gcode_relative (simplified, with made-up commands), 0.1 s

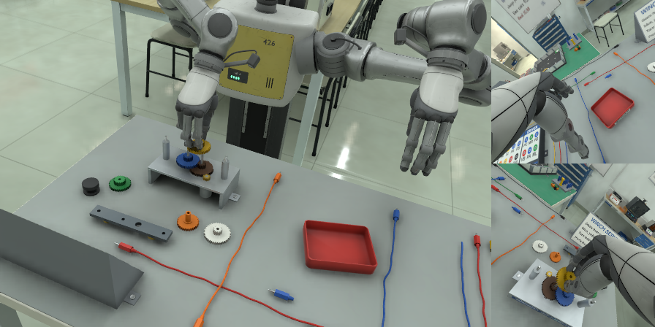R 595 1 140, 0 0 -100, 100 -10 0, 16, tips 16 35 135, 25 67 135, 7 67 136, -11 45 64. L 601 413 245, 0 0 -100, -100 0 0, 104, tips 9 10 133, 25 -112 135, 6 -113 135, -11 -113 131. Camera 1286 244 648, -78 -15 -61, -27 96 11

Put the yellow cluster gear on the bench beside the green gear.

T1 G91 G1 X12.0 Y-14.5 Z-2.9 A-0.1 B-0.2 C0.2 S0.8
